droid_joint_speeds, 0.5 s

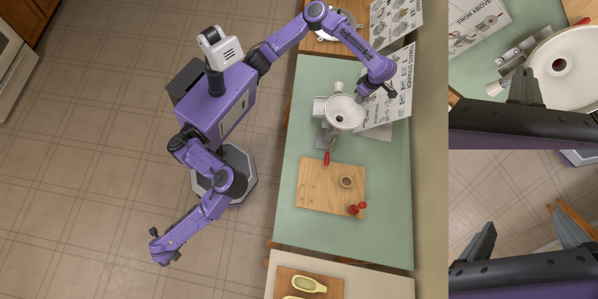R joints 121 0 -73 120 -132 72 50, 248 -568 168, 0 0 -100, 0 100 0, 94. L joints 147 58 36 92 -29 -107 -143, 505 393 304, 0 -1 -100, -29 -96 1, 3. Torso joints 827. Base. Camera 486 -447 1378, -27 27 -93, 79 61 -5

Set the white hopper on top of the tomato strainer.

[0.00, 0.00, 0.00, 0.00, 0.00, 0.00, 0.00, 0.00, 0.01, 0.00, 0.00, 0.01, 0.00, 0.00, 0.01, 0.76, 0.000, 0.000, 0.000, 0.000]
